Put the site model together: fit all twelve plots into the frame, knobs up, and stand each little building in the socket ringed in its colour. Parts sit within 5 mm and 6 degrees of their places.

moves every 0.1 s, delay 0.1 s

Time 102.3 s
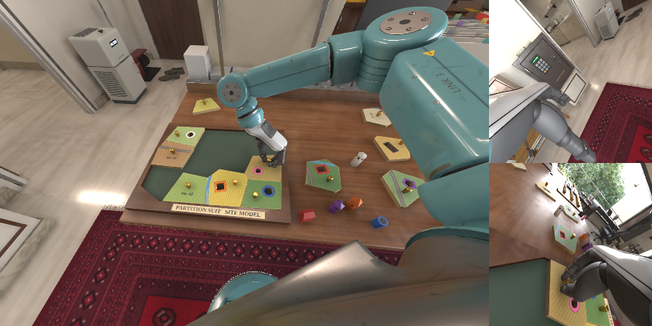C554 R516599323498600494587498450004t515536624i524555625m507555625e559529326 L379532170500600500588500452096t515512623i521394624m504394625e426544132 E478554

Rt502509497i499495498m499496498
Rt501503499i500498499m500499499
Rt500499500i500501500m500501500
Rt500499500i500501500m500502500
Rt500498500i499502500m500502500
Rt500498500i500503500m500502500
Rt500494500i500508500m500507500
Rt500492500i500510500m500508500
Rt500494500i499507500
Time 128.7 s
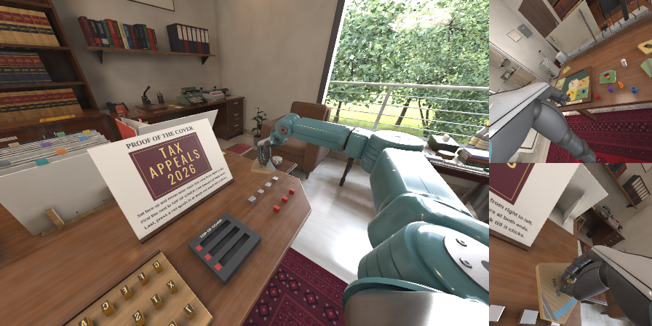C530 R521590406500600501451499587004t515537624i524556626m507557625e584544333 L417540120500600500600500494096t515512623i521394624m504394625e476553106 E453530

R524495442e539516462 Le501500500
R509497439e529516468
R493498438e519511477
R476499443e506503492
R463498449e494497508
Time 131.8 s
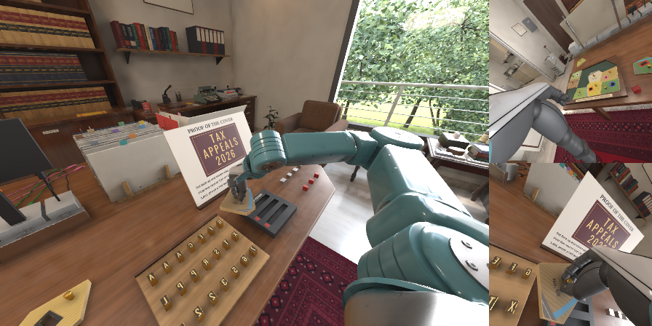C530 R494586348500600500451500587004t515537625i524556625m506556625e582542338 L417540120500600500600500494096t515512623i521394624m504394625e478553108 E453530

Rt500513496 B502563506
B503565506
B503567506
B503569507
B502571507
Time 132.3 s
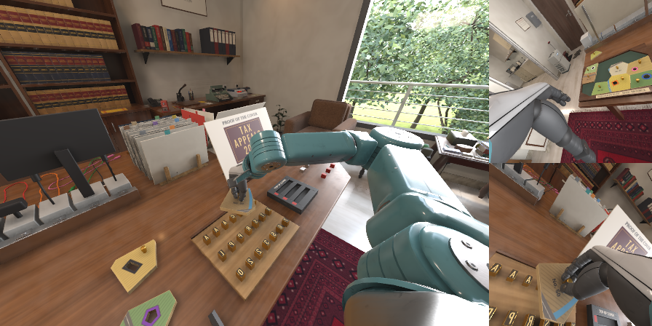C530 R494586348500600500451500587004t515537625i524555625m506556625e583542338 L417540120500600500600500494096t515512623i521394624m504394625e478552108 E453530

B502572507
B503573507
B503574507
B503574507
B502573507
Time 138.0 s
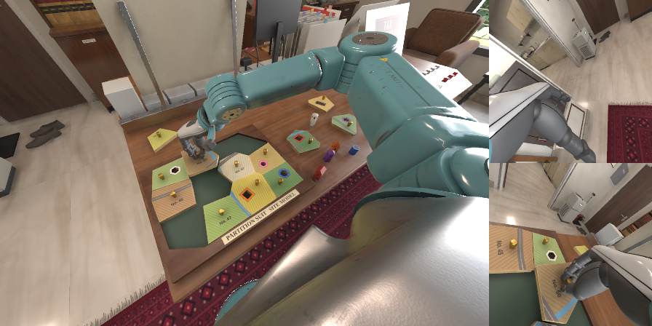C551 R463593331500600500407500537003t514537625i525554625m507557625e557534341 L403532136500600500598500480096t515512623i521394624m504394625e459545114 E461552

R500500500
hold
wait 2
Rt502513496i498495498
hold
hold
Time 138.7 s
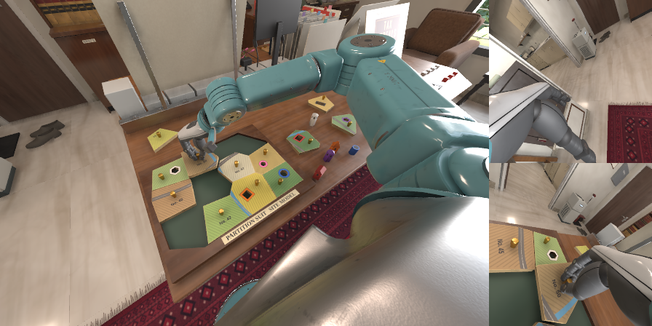C551 R463594331500600500407499537003t515537625i524554625m507557625e556535341 L403532136500600500598500480096t515512623i521394624m504394625e459545114 E461552

R501500501
R501501501499502499500
R500501500498503498500
R499501500498503498500
R499502500499503498500
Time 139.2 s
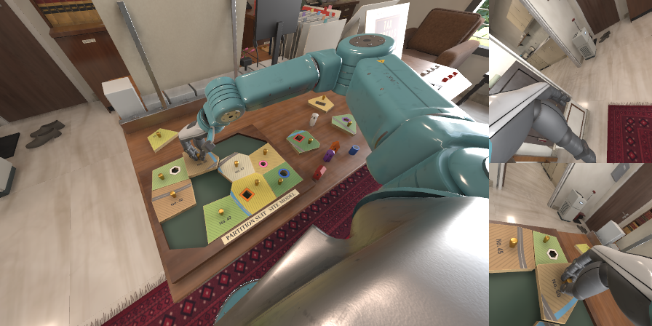C551 R463594331501600499408502539004t515537625i524554625m507557625e556535342 L403532136500600500598500480096t515512623i521394624m504394625e459545114 E461552

R500504500
R500505500
R500505500
R500506500
R500506500
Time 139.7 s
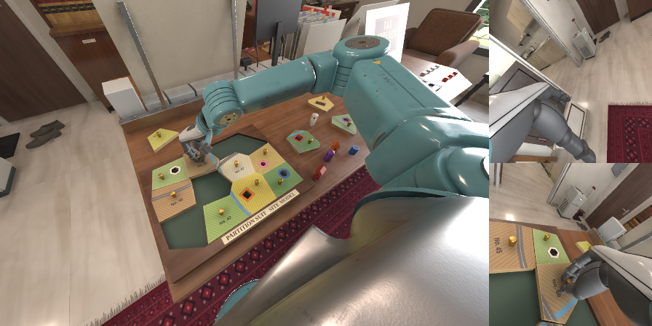C551 R463597331503600498409503541004t515537625i524554625m507557625e554536342 L403532136500600500598500480096t515512623i521394624m504394625e459545114 E461552

R500504500
R500503501
R500502501
R500502501
hold
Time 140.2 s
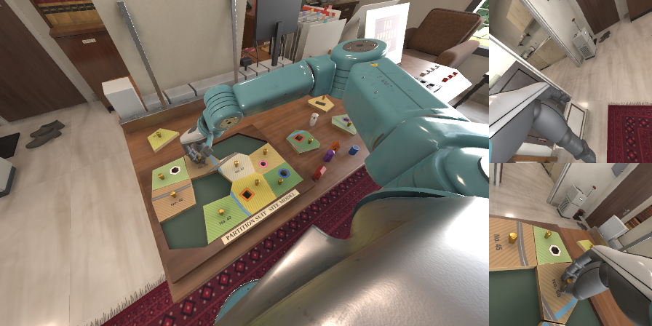C551 R463599332503600498409503541004t515537625i524554625m507557625e554537342 L403532136500600500598500480096t515512623i521394624m504394625e459545114 E461552

hold
Rt502510497i499496498m499493497
Rt501504499i499498499m500497499
Rt500499500i500501500m500501500
Rt500499500i500501500
Rt500498500i500502500m500502500
Rt500498500i500502500m500503500
Rt500495500i500506500m500506500
Rt500493500i500510500m500510500
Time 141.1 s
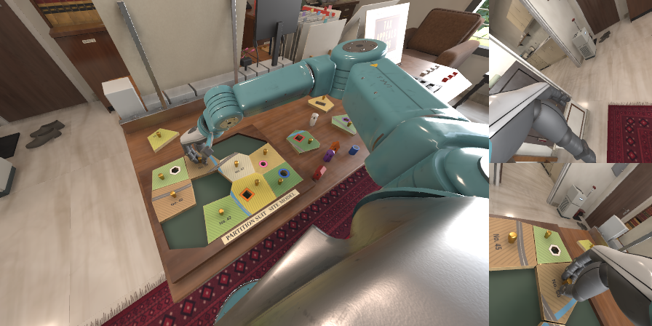C551 R463599332503600498409503541010t515534625i524558625m506560625e554537342 L403532136500600500598500480096t515512623i521394624m504394625e459545114 E461552

Rt500494499i500508500m500507500
Rt500497499
Ri500501500
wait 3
R500499500
R500491500
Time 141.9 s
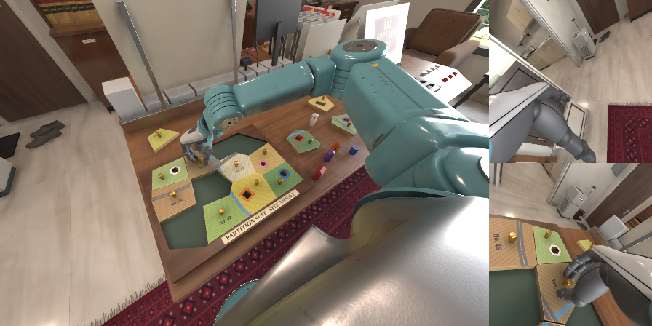C551 R463599332503600498409503541024t515528624i524566625m506567625e554537342 L403532136500600500598500480096t515512623i521394624m504394625e459545114 E461552

R497481500m500499500
R483474502500505500500m500498500
R465474504500510500500e463484500
R451482509501515501500e448488497
R446492515501519501500e442495493
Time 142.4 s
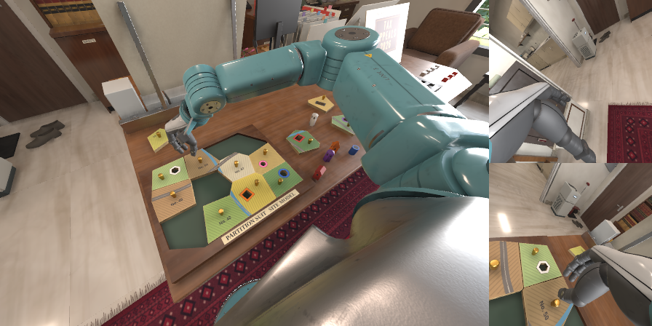C551 R453588333502600498413503550023t515528624i524566625m506566625e547532342 L403532136500600500598500480096t515512623i521394624m504394625e459545114 E461552

R448499522501521501500e443500489
R451501529501522501500e447503486
R457501536502523501500e451505483
R462501542502522501500e451505479
R469505545502519501500
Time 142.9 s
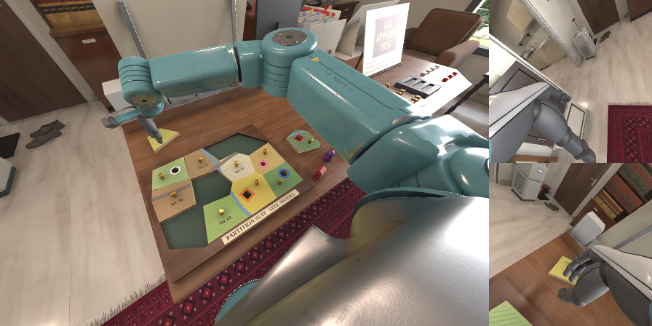C551 R427587347501600498439502580023t515528624i524566625m506566625e518532335 L403532136500600500598500480096t515512623i521394624m504394625e459545114 E461552

R476511545502516501500
R484518535502511501500
R492520521502507500500
R498515510502504500500
hold
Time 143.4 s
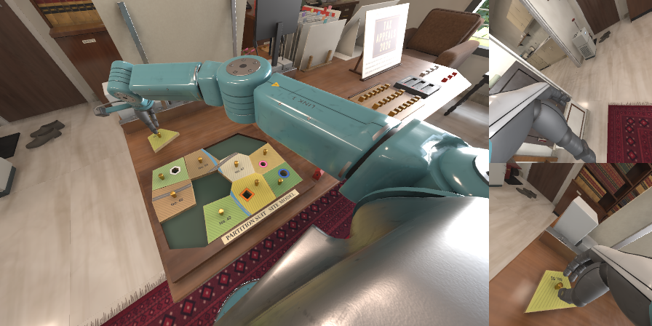C551 R418595364501600499458501591023t515528624i524566625m506566625e499539323 L403532137500600500598500480096t515512623i521394624m504394625e459545114 E461552

hold
hold
R499508501
R499515501
R500518501
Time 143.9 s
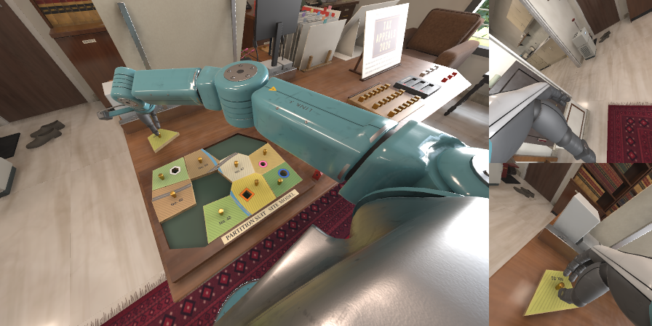C551 R417598365500600500459500591023t515528624i524566625m506566625e498541322 L403532137500600500598500480096t515512623i521394624m504394625e459545114 E461552

R500516501
R500510500
R500504500
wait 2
Rt500504500i500495500m500495500
hold
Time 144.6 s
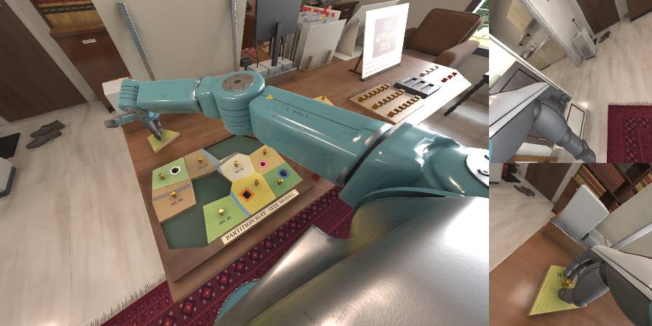C551 R417603365500600500459500591023t515528624i524566625m506566625e497544321 L403532137500600500598500480096t515512623i521394624m504394625e459545114 E461552

Rt500504500i499495500m500495500
Rt500504500i499495500m500495500
Rt500504500i500495500m500495500
Rt500504500i500494500m500495500
Rt500504500i500494500m500495500
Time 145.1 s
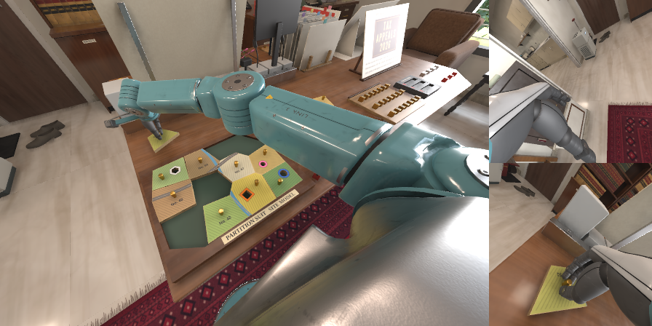C551 R417603365500600500459500591010t515533624i524558626m506558625e497544321 L403532137500600500598500480096t515512623i521394624m504394625e459545114 E461552

Rt500499500i500494500m500499500
Rt500504499i499498499m500498499
Rt501509497i499497498m500496498
Rt502515495i498496497m499494497
Rt501510497i499497498m499496498
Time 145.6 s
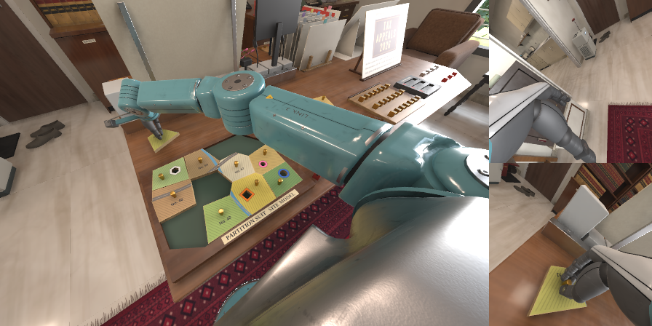C551 R417603365500600500459500591006t515534624i524554626m507555626e497544321 L403532137500600500598500480096t515512623i521394624m504394625e459545114 E461552

R500495500
R500486500i499496499
R503474497500499501500t501508498
R510464490500496500500e522474519
R518465483500488500500t501509497i499495498m500495498
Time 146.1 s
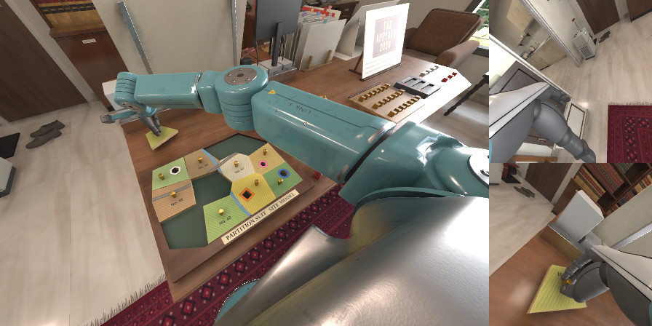C551 R418597364500600500458500591005t515535624i524555626m506555625e499541323 L403532137500600500598500480096t515512623i521394624m504394625e459545114 E461552

R525477478499478500500t501511497i499494498
R528489477499470500500t501512496m500494497
R528495479499466499500
R527498481499464499500e544500515
R525500484499463500500e539502511
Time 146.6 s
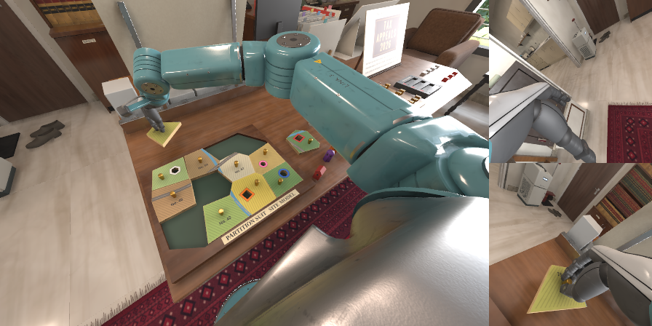C551 R430586354500600501425499566004t515536624i524555626m506555625e522533337 L403532136500600500598500480096t515512623i521394624m504394625e459545114 E461552

R525500487499463500500
R524501489499463500500
R524500491499462500500
R524500492500462500500
R524500493500462500500
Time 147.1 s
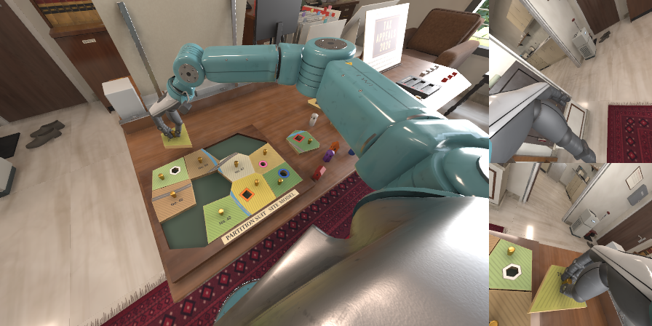C551 R444586347500600500400500504004t515536624i524555626m506555625e539537341 L403532137500600500598500480096t515512623i521394624m504394625e459545114 E461552

R525501495499462500500
R525501496499462500500
R526501497499462500500e496504500
R526500498500463500500
R527500500500463500500
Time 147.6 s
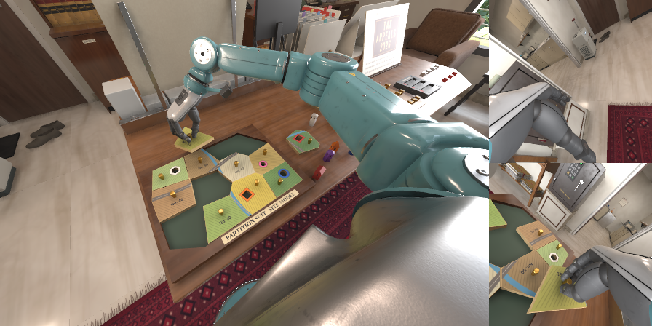C551 R457586345499600500420500439004t515536624i524555626m506555625e542542342 L403532137500600500598500480096t515512623i521394624m504394625e459545114 E461552

R529502502499463499500
R531504503499464499500
R531508504500466499500
R529513505500468500500e495501499
R522516505500474499500
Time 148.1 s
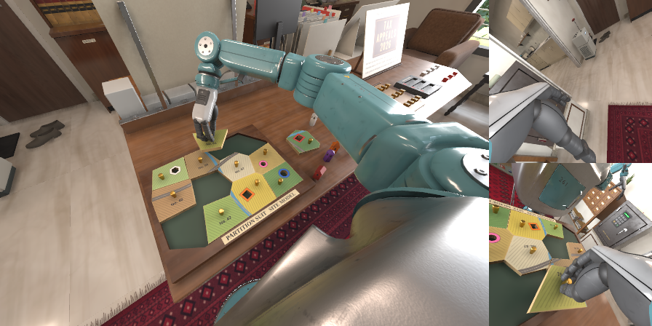C551 R473588346499600500474500403004t515536624i524555626m506555625e539543341 L403532136500600500598500480096t515512623i521394624m504394625e459545114 E461552

R513516503500482499500
R505513501500490499500
hold
hold
R500500500500500500500
